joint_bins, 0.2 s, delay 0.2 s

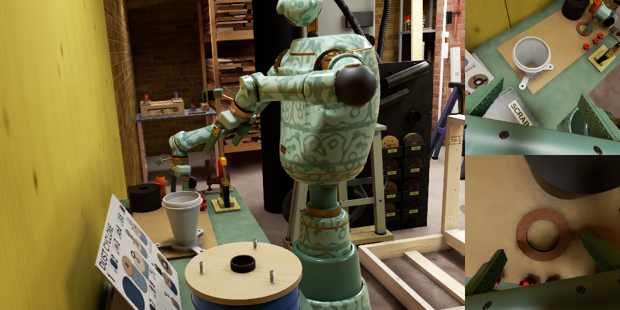R joints 37 29 -43 70 70 -90 31, 511 -274 864, 13 5 -99, 32 -95 -1, 110. L joints 85 77 -88 135 96 -60 25, 391 213 1153, 38 -47 -80, -78 -62 -1, 110. Torso joints 462. Base. Camera 573 1465 1436, -16 -96 -24, -98 18 -6

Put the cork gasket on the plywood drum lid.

129 123 127 116 123 137 120 255 128 128 128 128 128 128 128 255 128 128 128 128
